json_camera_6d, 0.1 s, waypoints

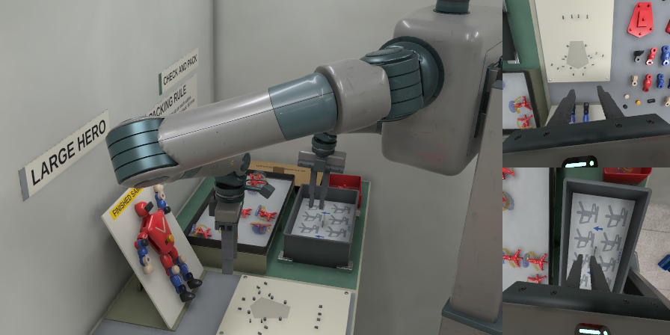R 191 105 1701, -6 90 42, 97 16 -20, 18. L -50 216 1346, -2 91 41, -11 41 -90, 54. Base. Camera 907, 2 -91 -41
{"right": {"position": [0.191, 0.105, 1.701], "rotation": [0.249, -0.398, 0.883, 0.967, 0.160, -0.201], "gripper": 0.018}, "left": {"position": [-0.050, 0.216, 1.346], "rotation": [0.993, 0.064, -0.095, -0.113, 0.410, -0.905], "gripper": 0.054}, "base": [0.000, 0.000, 0.000]}

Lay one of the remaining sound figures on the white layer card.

{"right": {"position": [0.076, 0.072, 1.680], "rotation": [0.319, -0.393, 0.862, 0.920, 0.346, -0.183], "gripper": 0.014}, "left": {"position": [-0.050, 0.216, 1.346], "rotation": [0.993, 0.064, -0.095, -0.113, 0.410, -0.905], "gripper": 0.054}, "base": [0.000, 0.000, 0.000]}
